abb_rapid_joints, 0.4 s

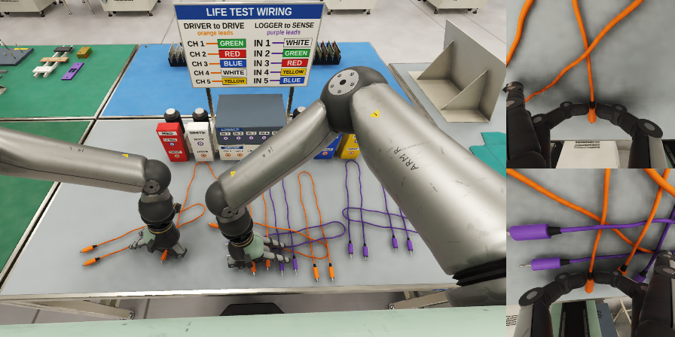R joints 91 -8 -128 104 -59 5 -83, 304 -8 1, -17 -19 -97, 21 -97 15, 7, tips 0 -14 126, 23 96 135, 0 11 129, -23 96 135. L joints 88 37 -127 117 -67 -11 -123, 343 252 1, -16 17 -97, -36 -93 -10, 7, tips 0 15 127, 23 -97 134, 0 -9 129, -23 -96 135. Torso joints 778. Base. Head -2 53. Camera 128 0 696, 60 -2 -80, -3 -100 0
T_ROB_R: MoveAbsJ [90.8,-7.5,-128.4,104.1,-59.2,4.7,-82.6], vmax, fine, tool0;
T_ROB_R: g_MoveTo 7.4;
T_ROB_R: Set_thumb [0.0,-14.4,126.4];
T_ROB_R: Set_index [23.0,96.4,134.6];
T_ROB_R: Set_middle [0.0,10.7,128.7];
T_ROB_R: Set_ring [-23.0,95.6,135.2];
T_ROB_L: MoveAbsJ [88.0,37.4,-127.4,116.6,-67.4,-11.3,-123.1], vmax, fine, tool0;
T_ROB_L: g_MoveTo 7.0;
T_ROB_L: Set_thumb [0.0,15.2,127.4];
T_ROB_L: Set_index [23.0,-97.3,133.7];
T_ROB_L: Set_middle [0.0,-9.5,129.0];
T_ROB_L: Set_ring [-23.0,-96.4,134.7];
Set_torso [778.4];
Set_base [0.0,0.0,0.0];
Set_head [-1.9,53.1];

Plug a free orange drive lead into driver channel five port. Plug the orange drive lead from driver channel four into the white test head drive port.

T_ROB_R: MoveAbsJ [92.0,-7.2,-127.5,105.5,-60.0,5.5,-81.8], vmax, fine, tool0;
T_ROB_R: g_MoveTo 0.0;
T_ROB_R: Set_thumb [0.0,-7.7,125.3];
T_ROB_R: Set_index [23.0,89.3,140.3];
T_ROB_R: Set_middle [0.0,-1.0,124.0];
T_ROB_R: Set_ring [-23.0,88.6,140.2];
T_ROB_L: MoveAbsJ [89.5,37.9,-126.9,118.3,-68.7,-10.4,-122.1], vmax, fine, tool0;
T_ROB_L: g_MoveTo 0.0;
T_ROB_L: Set_thumb [0.0,9.9,125.7];
T_ROB_L: Set_index [23.0,-87.8,139.3];
T_ROB_L: Set_middle [0.0,-2.4,126.0];
T_ROB_L: Set_ring [-23.0,-84.8,141.7];
Set_base [0.2,0.0,0.0];
